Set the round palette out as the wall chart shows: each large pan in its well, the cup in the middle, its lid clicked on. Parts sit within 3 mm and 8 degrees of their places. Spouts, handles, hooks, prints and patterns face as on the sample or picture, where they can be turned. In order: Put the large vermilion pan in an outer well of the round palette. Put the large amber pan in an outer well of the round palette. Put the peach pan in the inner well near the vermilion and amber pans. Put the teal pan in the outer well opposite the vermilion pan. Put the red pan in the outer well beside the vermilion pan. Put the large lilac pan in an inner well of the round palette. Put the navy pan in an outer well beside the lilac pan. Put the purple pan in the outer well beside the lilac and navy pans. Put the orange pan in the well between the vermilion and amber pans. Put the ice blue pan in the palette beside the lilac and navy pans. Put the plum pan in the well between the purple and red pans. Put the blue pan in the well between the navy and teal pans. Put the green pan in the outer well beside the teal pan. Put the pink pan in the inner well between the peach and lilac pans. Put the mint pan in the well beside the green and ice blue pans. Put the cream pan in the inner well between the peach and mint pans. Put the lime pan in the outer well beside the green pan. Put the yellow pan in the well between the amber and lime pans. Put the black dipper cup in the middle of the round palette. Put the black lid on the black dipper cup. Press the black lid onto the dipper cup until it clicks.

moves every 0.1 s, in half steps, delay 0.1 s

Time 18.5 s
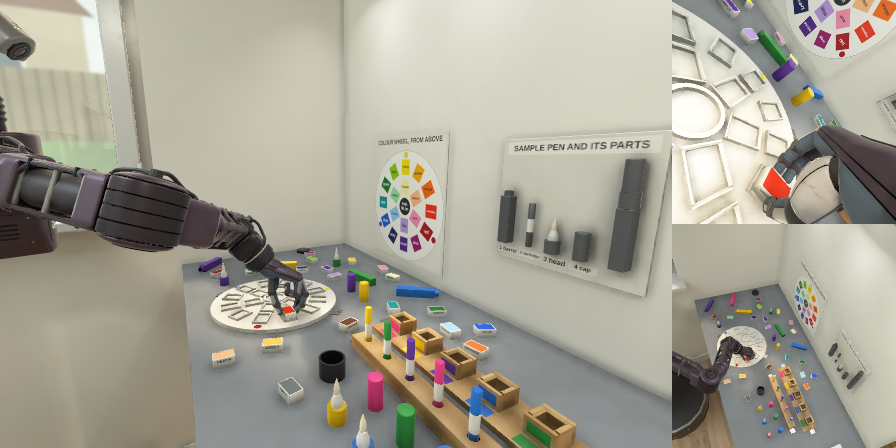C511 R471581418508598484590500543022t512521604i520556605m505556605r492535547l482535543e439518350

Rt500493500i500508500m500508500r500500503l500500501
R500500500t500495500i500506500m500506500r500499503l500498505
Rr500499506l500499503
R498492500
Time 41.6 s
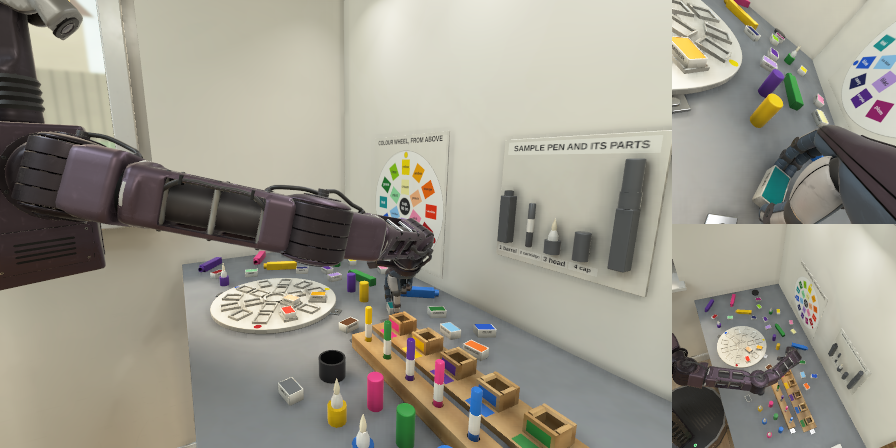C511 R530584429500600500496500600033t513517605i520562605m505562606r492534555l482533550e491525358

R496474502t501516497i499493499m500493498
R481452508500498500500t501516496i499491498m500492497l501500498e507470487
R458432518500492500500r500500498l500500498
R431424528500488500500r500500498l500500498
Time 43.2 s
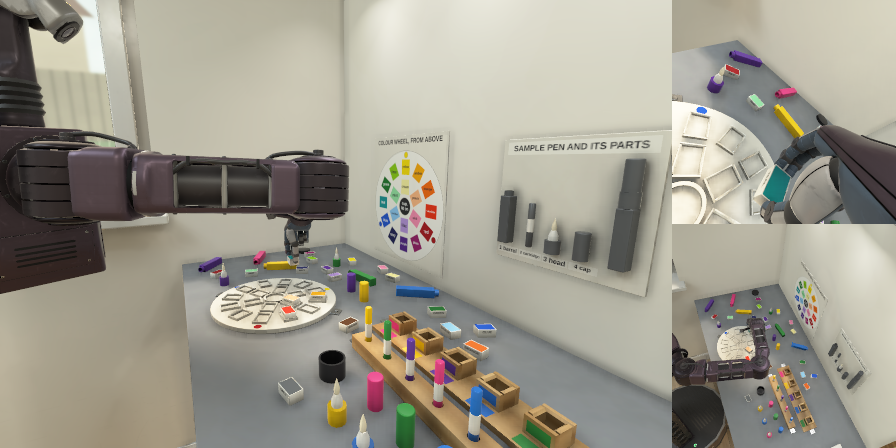C511 R464565459500600500466500594031t513518604i520561605m505562605r491535547l482535543e490514374

R402550541500486500500
R427554531500488500500
R454548520502492500500
R479534508502494500500e491512513
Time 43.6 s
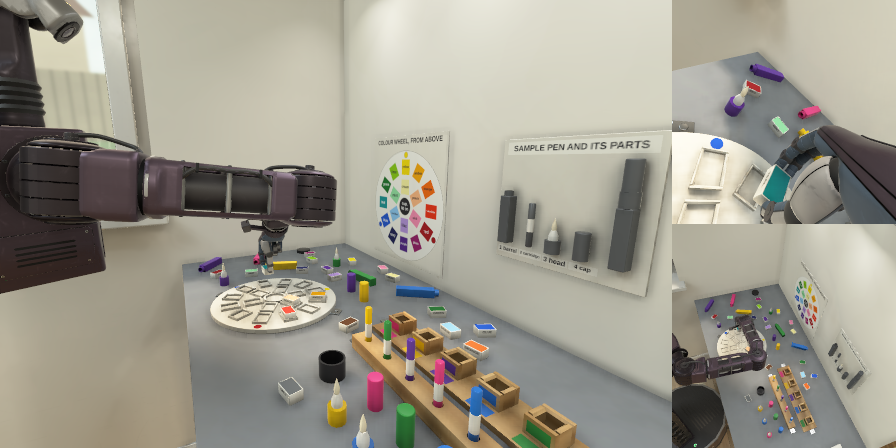C511 R449575465500600500458500591031t513518604i520561605m505562605r491535547l482535543e486520384

Re495502506
hold
hold
hold
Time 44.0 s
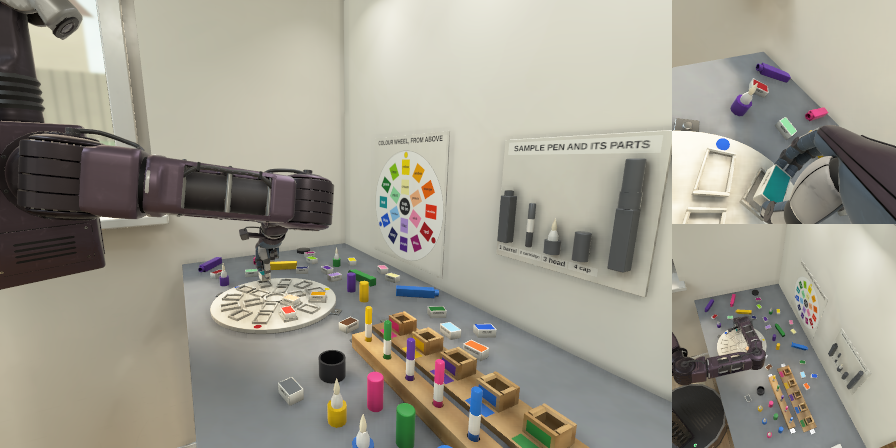C511 R449577465500600500457500590031t513518604i520561605m505562605r491535547l482535543e485520385

R498504502500502502500
R498512502502502504500
R496516502502500504500
R498514502500500504500
R498510502
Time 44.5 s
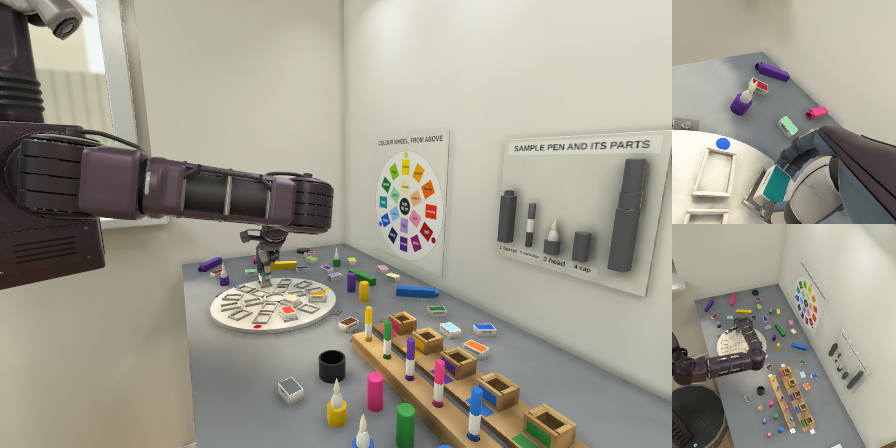C511 R449579466498600501457498590031t513518604i520561605m505562605r491535547l482535543e485522385

R498508500500500500500
R498508500
R498506500t500512498i499494499m500494499r500501500
R498504500t500504500i500498500m500498500
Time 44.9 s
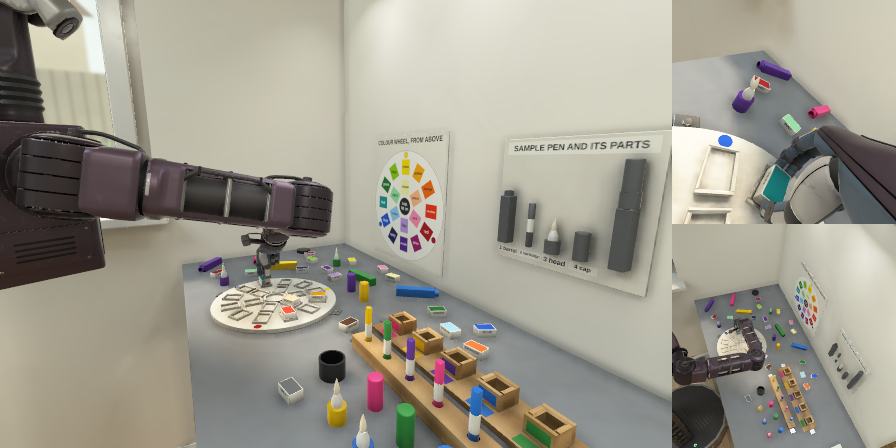C511 R449581466497600501457498590031t513518604i520562605m505562605r491535547l482535543e484523385

R498502500t500499500i500501500m500501500r500499500
Rt500497500i500503500m500503500r500499500
Rt500495500i500505500m500505500
Rt500492500i500507500m500508500r500500503l500499503
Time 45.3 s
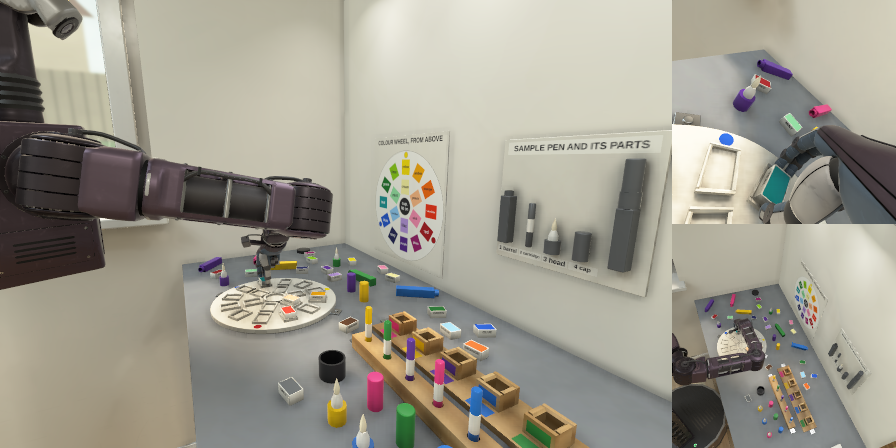C511 R449582466497600501457498590035t512516605i520563605m505563605r491535547l482535543e484523385

Rt500494500i500505500m500505500r500499503
R496500500t500497500r500499506l501498505
Rl500500503
R496492500t500506500i500495500m500495500r500500505l501499504
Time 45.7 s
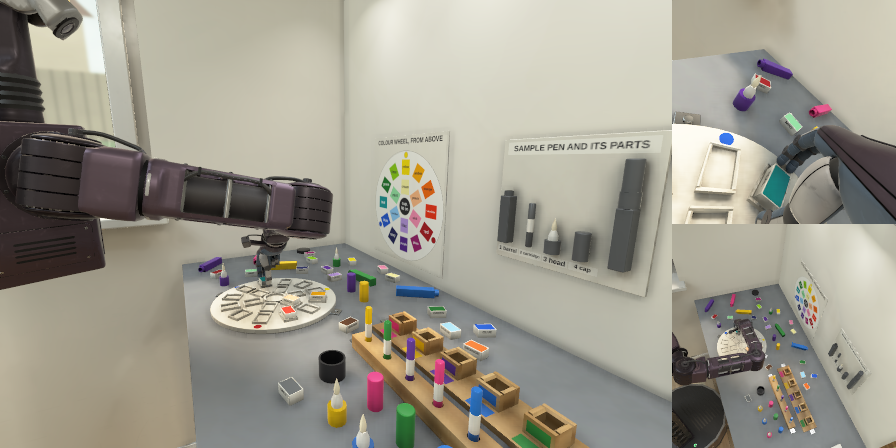C511 R449582466497600501457498590048t512509605i520569605m505570605r492534552l482533547e484523385

R496476502
R479460512500494500500i500495500m500495500
R449452529500486500500t500504499m500498499
R421456547500474498500t500500499m500499500
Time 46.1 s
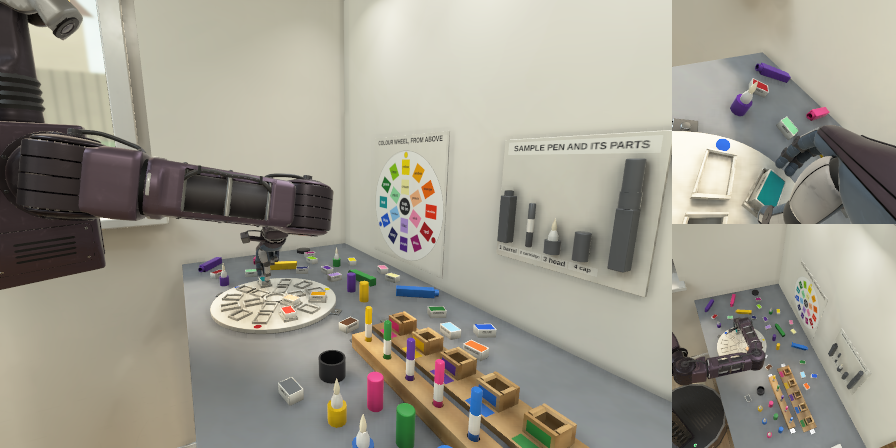C511 R448578467497600501456498590038t512514605i520565605m505565605r492534555l482533550e484522386

R404470557498464498500t501500500
R396484562500458498500t500499500
R394494562500458498500e425502591
R396500560502458498500
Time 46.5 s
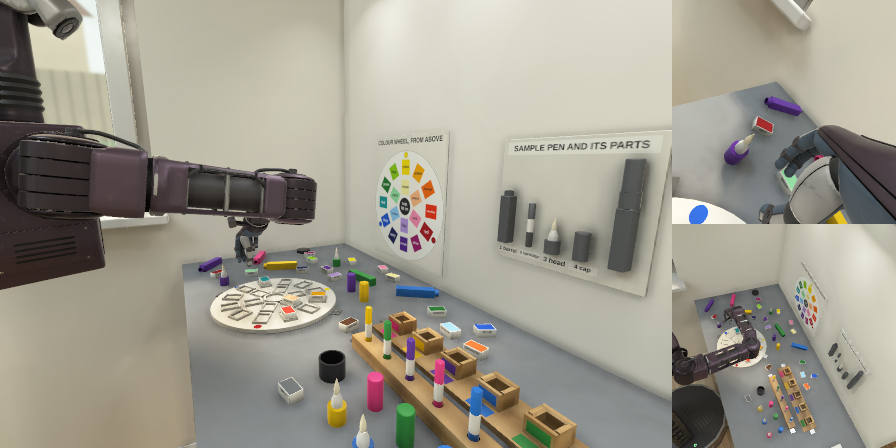C511 R431572477498600500437499578036t513515604i520564605m505564605r492534555l482533550e476520401

R400506557502460496500
R415514548502464498500
R443522533500474498500
R470520515500486498500
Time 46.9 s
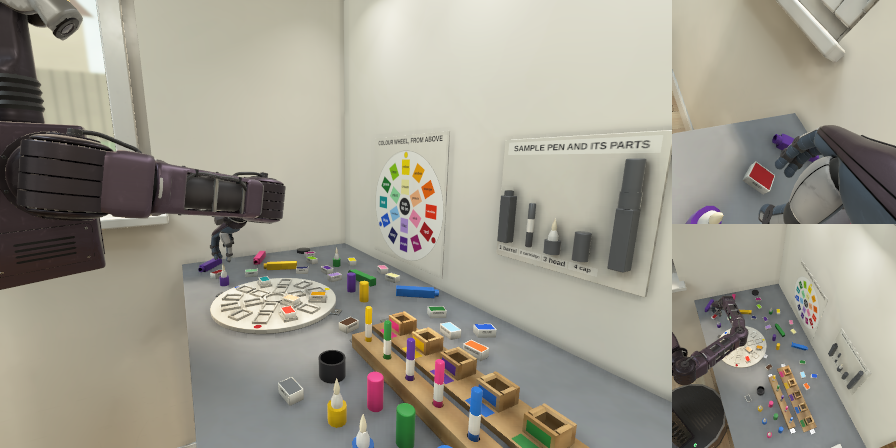C511 R410573489499600500417500556036t513515604i520564605m505564605r492534555l482533550e455524418

hold
R498502500502498500500
hold
hold
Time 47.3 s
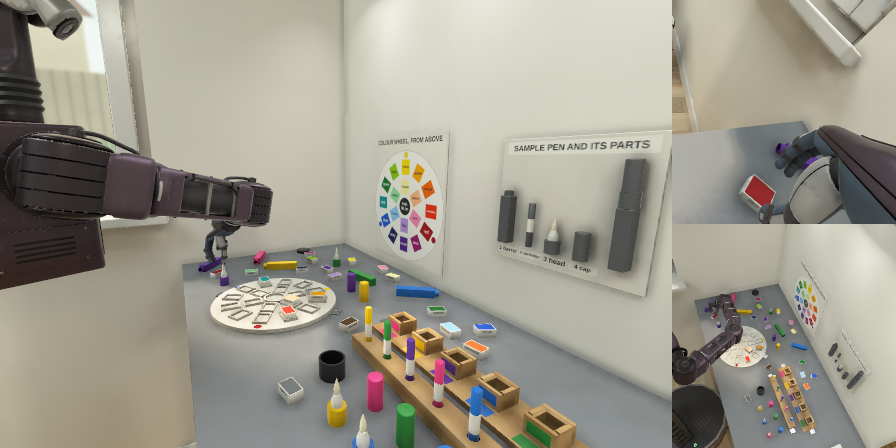C511 R408576491500600500415500552036t513515604i520564605m505564605r492534555l482533550e453525419

R498510500
R496520502
R494530501
R494532501
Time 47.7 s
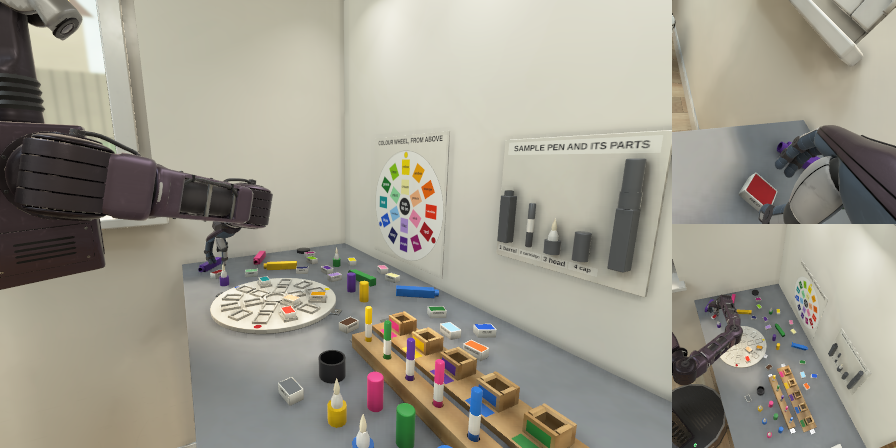C511 R408577491500600500415500552036t513515604i520564605m505564605r492534555l482533550e452526419

R496528500
R498524498t500505500i500495500m500495500
R500516498
R500510500i500495500m500495500
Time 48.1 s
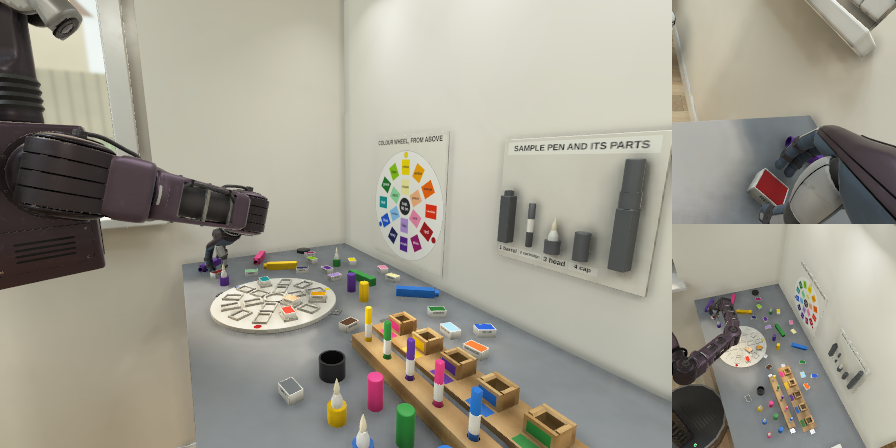C511 R408584491500600500415500553032t513517604i520561605m505562606r492534555l482533550e450530419

Rt500503500i500495500m500495500
Rt500503500i500495500m500495500
Rt500503500i500494500m500494500
Rt500504500i500494500m500494500
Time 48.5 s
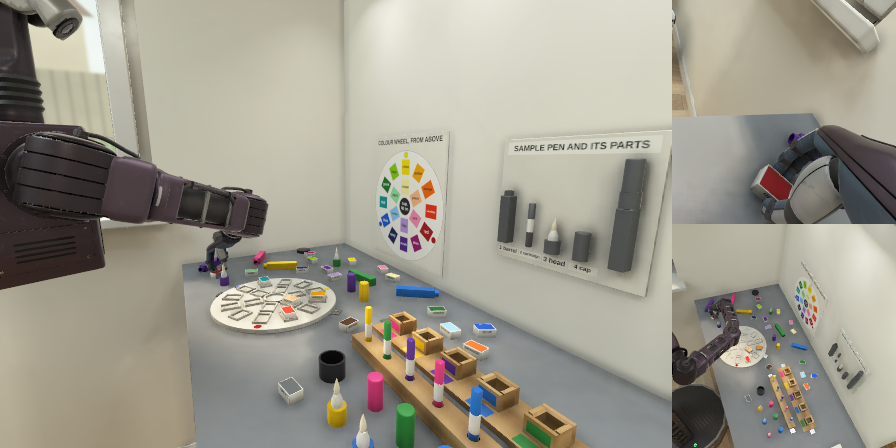C511 R408585491500600500415500553023t513520604i520556606m505556606r492534555l482533550e450530419

Rt500502499i500498499m500499499
R498492498t501508498i499497498m500497498r500500499l500500499
R498478498t501515496i499495498m500495497r500500497l500500498
R503452492500498500500t501516496i499493498m500494497
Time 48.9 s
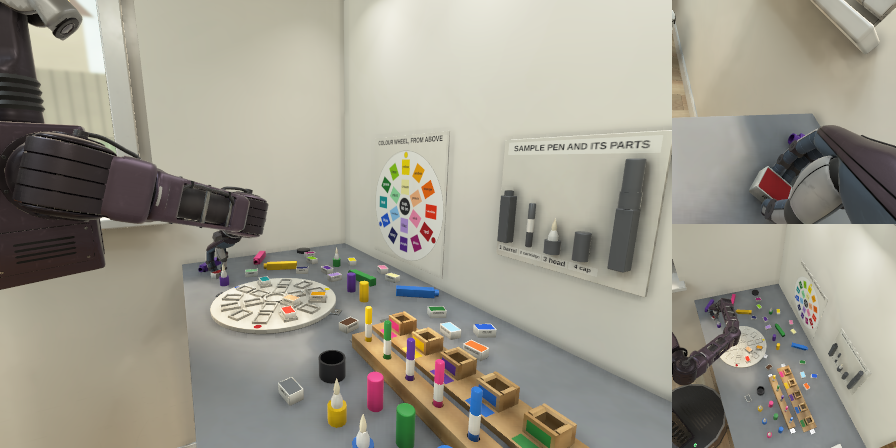C511 R408584491500600500415500553021t513520604i520554605m505554605r492534555l482533550e450530419

R512426481500494500500m500493497l501500498e539454490
R524412462500490500500i499492498r500500498l501501498
R538416441500486500500r500500498
R549434424500486500500r500500498l500500498
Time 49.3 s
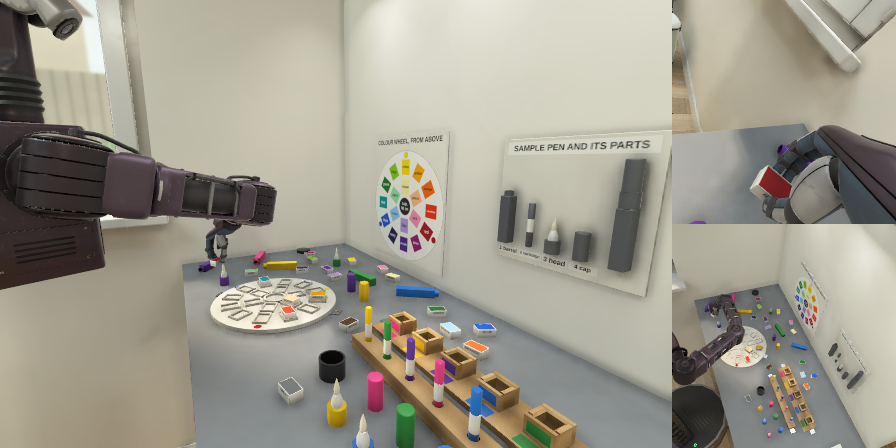C511 R410572488500600500413500550019t513522604i520554605m505554605r492534552l483533547e457523417

R559456411500484500500
R561476405498484500500r500500498l500500498e577486425
R564492402498484500500
R564498402498484500500
